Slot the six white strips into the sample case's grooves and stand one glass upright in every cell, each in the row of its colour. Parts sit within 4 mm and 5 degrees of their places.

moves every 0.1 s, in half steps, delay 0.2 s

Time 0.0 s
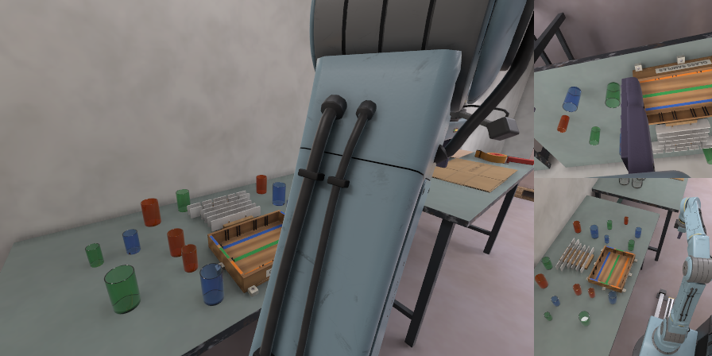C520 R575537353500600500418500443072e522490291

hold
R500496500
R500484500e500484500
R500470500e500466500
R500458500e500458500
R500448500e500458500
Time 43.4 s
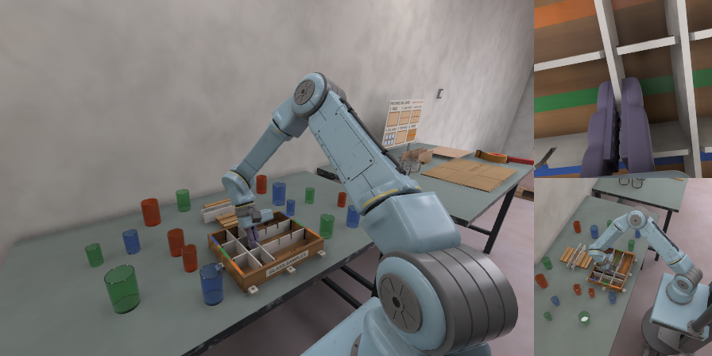C520 R494612397527589463419500442004e530507390

R500490500
R497476499
R496464500500504500500
R492460506500510500500e513482491
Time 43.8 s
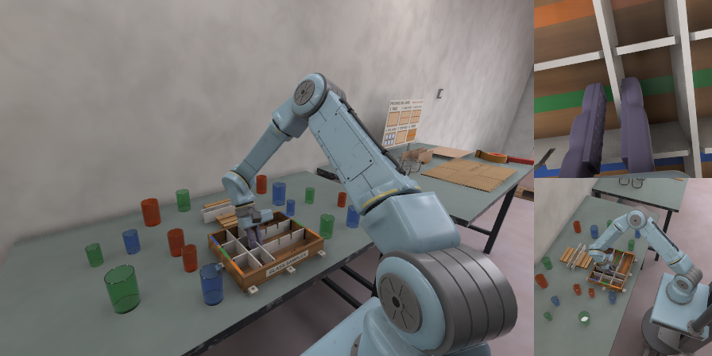C520 R494612398527589463419500442013e530506390

R488464520500518500500e512492498
R479474538500528500500e508506507
R473484548500534500500
R473492551500538500500
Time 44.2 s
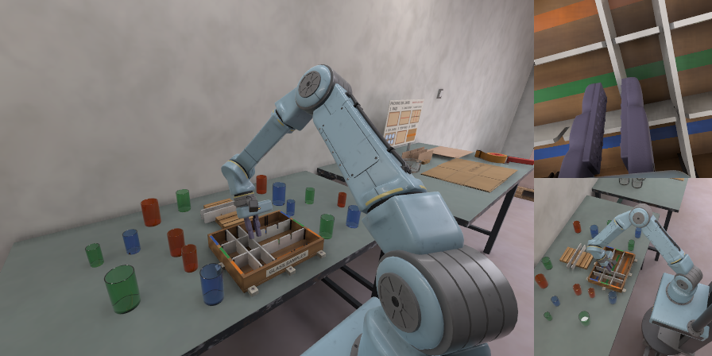C520 R492604399524589461414500448013e532503388

R475494547500538500500
R475496547500538500500
R475498547500538500500
R474498545500538500500
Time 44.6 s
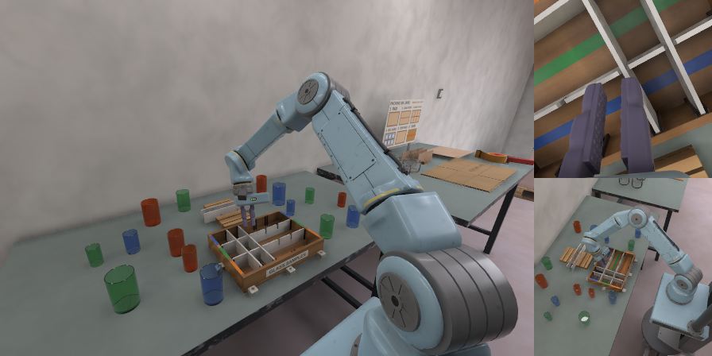C520 R487601409514589457405501470013e532507391

R475498543500538500500
R476500544500538500500
R476502544500538500500
R476500544501538502500
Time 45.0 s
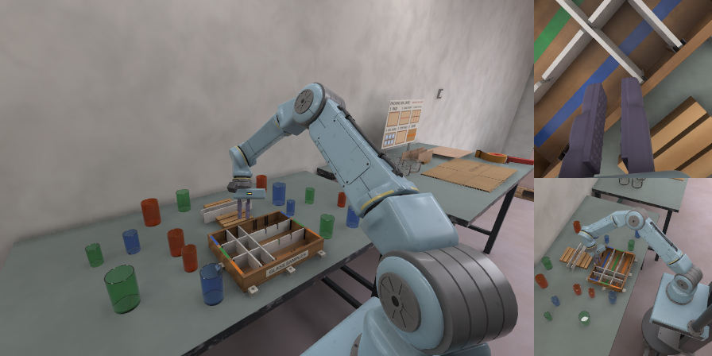C520 R482601419502589455400501498013e531512394

R476500544501538502500
R477500546500538500500
R475502547500538500500
R475502547500538500500
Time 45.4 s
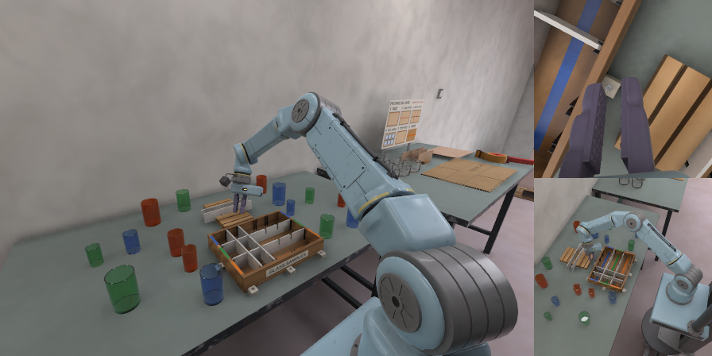C520 R476601430487589457405501531013e530517396

R477502551501538502500e498530513
R475504552501538502500
R475506552500538500500
R472508553500538500500
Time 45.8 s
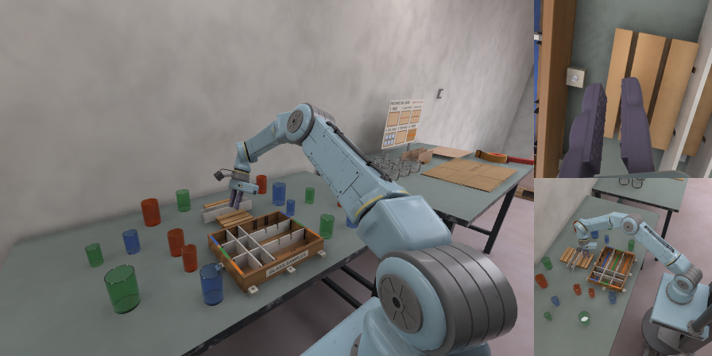C520 R470601441475589463418501557013e528523399

R476510549500532500500
R484514538501524502500
R489512522501516502500
R496506509
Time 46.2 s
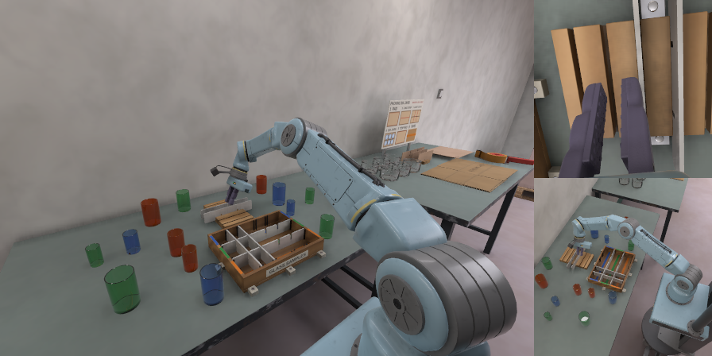C520 R465603452466589471436501577013e524532401

hold
hold
hold
R498512501
R497524499501498497500
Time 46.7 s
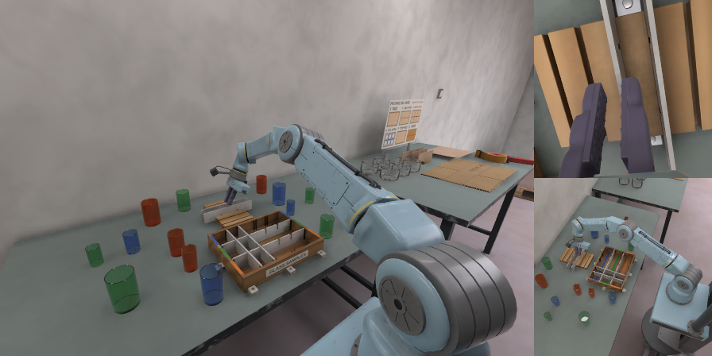C520 R463605455463589474442500581013e523535401

R499528498
R501526497
R502524499
R502522499
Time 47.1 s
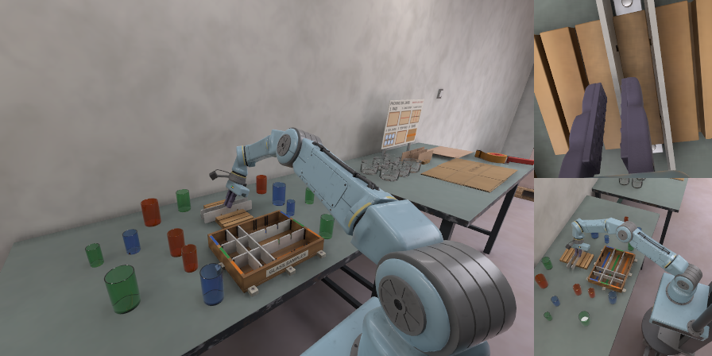C520 R463608454465590474441500581013e522538401

R502514499
hold
hold
R500500500500500500487
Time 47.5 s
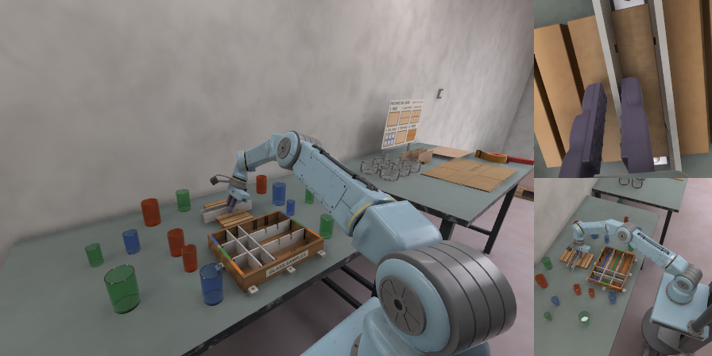C520 R463613454465590474441500581013e522540402

hold
hold
hold
hold
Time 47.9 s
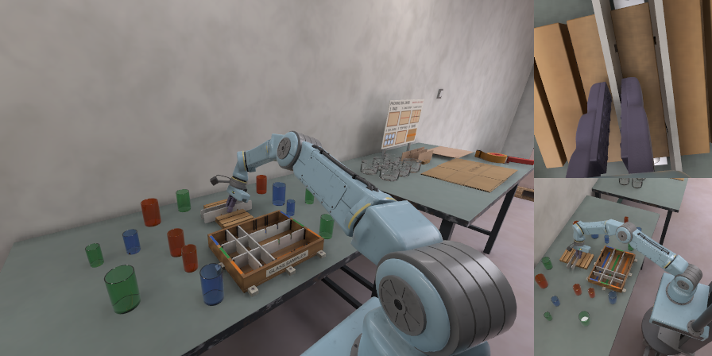C520 R463613454465590474441500581004e522540402

R498500501
R498498501
R498486501
R498472501
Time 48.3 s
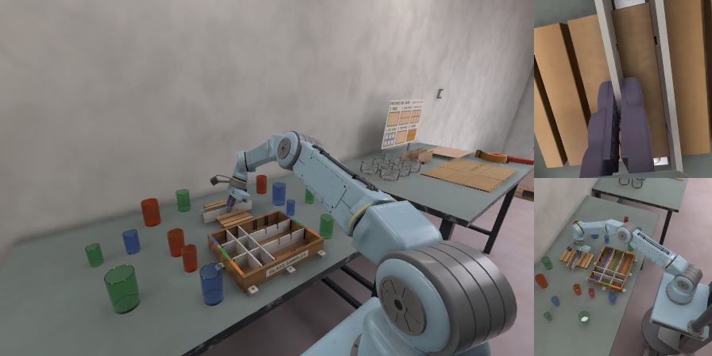C520 R464613454465590474441500581003e522540402

R502460499501494502500
R506456494501486502500
R516454483500476500500
R525456471500468500500
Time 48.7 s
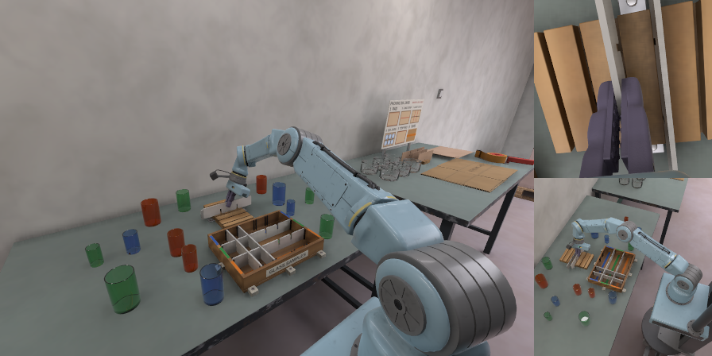C520 R464606454465590473438500579003e522537401

R532466463500464500500
R537474458499462498500
R537482455497462499500e524464494
R538488457498460501500
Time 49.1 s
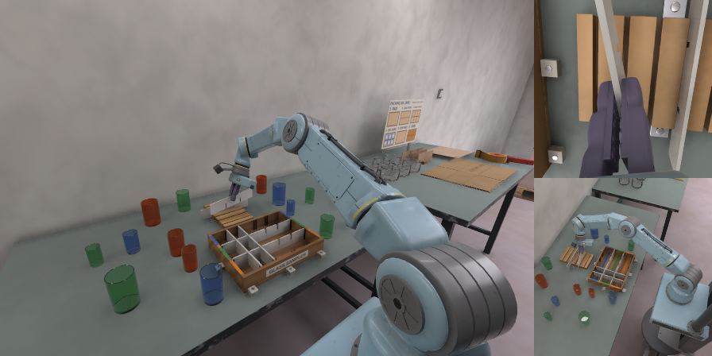C520 R470598447473590465421500562003e525528400

R538492460500460500500
R536494461500462500500
R538496460499462498500
R538498460499462498500
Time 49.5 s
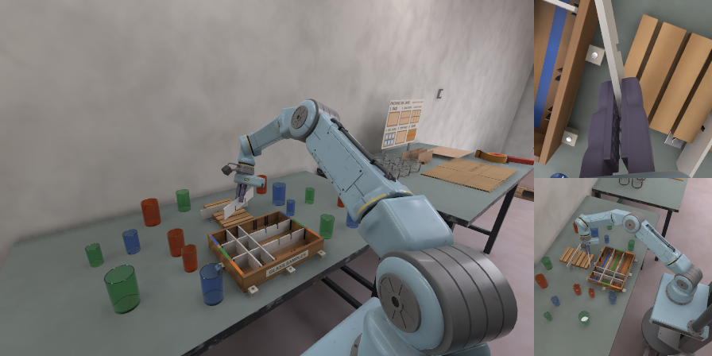C520 R478596438484589458407500536003e530520398

R536500461500462500500
R537500462500464500500
R537500462500464500500
R536500461500462500500
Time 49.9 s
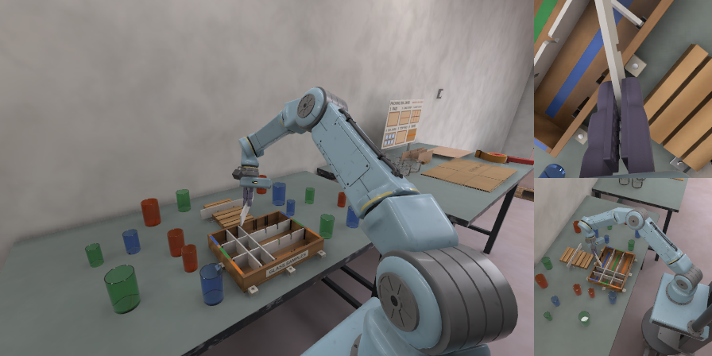C520 R486595429497589455400500508003e533514395

R537500462500462500500e517474489
R538502462499462498500
R540502461499462498500
R538504457500462500500
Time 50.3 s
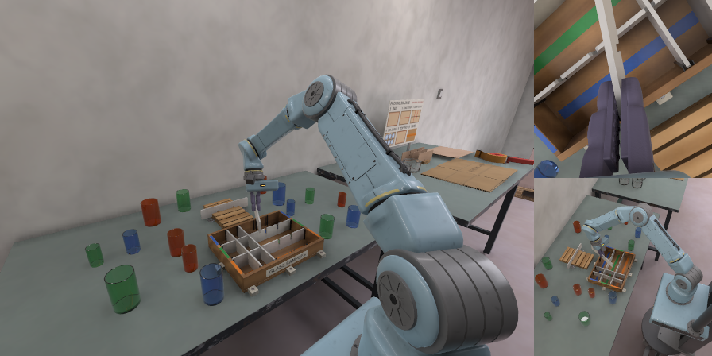C520 R493595422508589455401500483003e536507393

R541506458500464500500
R541508458500464500500
R532512467500472500500
R522514477500480500500
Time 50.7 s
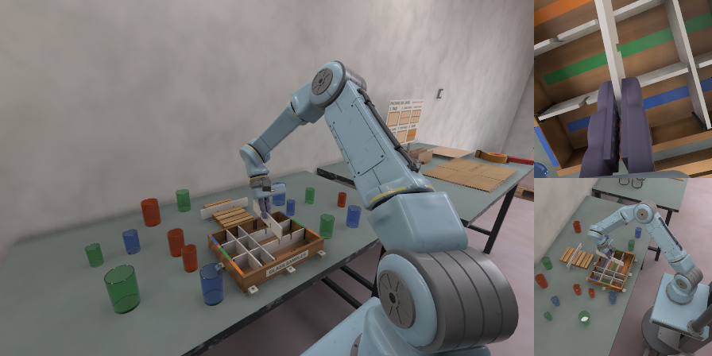C520 R503596412522589459412500453003e539501389

R511510490500490500500
hold
R500500500
hold
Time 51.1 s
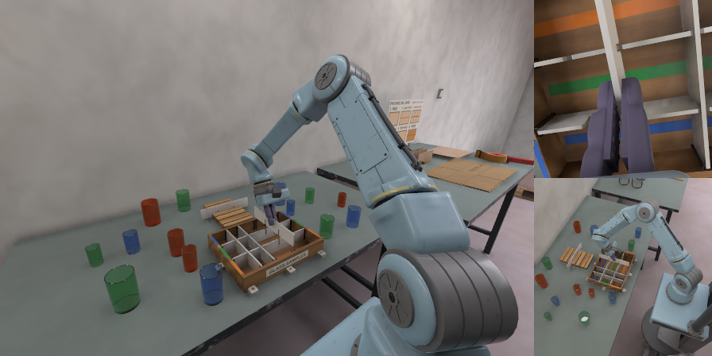C520 R507599407527589462419500442003e540498387

R500502500
R500510500502498499500
R500520500503498501500
R500524500
R502526499
R500534500e499522516
